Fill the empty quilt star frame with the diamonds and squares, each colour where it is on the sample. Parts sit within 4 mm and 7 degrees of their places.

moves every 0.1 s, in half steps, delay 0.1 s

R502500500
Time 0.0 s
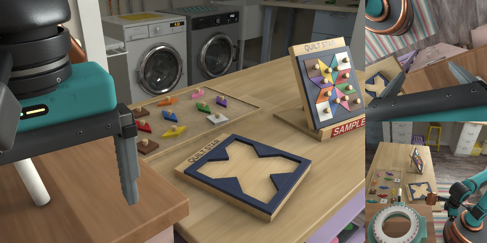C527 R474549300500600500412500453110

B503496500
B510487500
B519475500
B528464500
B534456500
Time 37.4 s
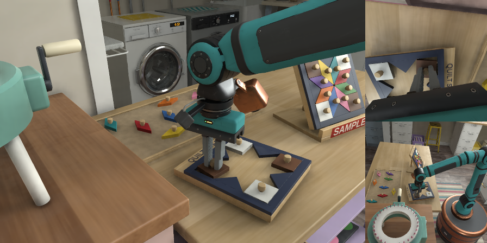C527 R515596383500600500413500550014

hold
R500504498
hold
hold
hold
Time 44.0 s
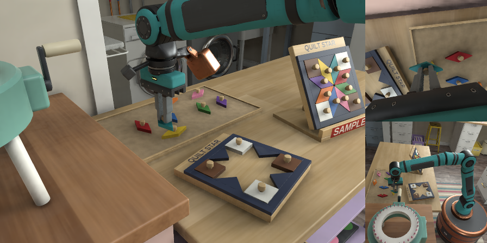C527 R493586417499600500430499571014

R613500432500502500500
R613500432500504500500
R614500433
R610502434
R599506441500502498500
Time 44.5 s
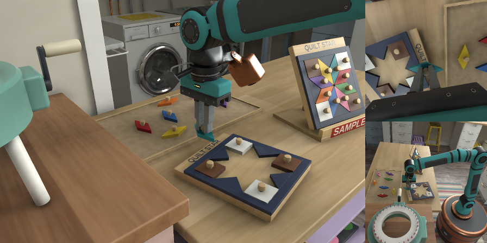C527 R515586404499600500431499573014

R577514453
R554522468500502498500
R529520483
hold
hold
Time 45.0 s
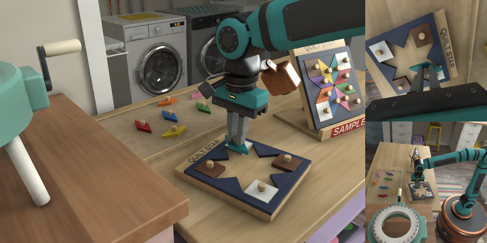C527 R530589395500600500432500574014

R501500498
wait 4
R500502498
hold
hold
hold
R502516500
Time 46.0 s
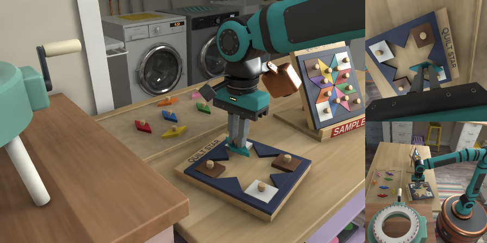C527 R530589395500600500432500574014

R504530499502502501500
R504536499
R502530500
R500522502
R497514505
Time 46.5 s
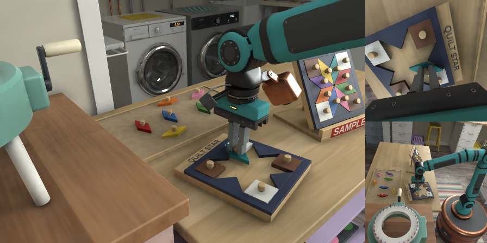C527 R530595395499600501433499574014

R498510507
R499508504
hold
hold
hold
R502502500500500500516
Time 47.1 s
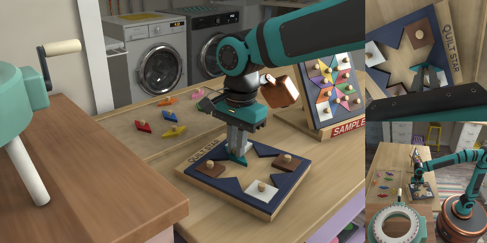C527 R530597396499600501433499574014

hold
hold
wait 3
R500476500500496500500
R493454504500492500500
R470446522500484500500
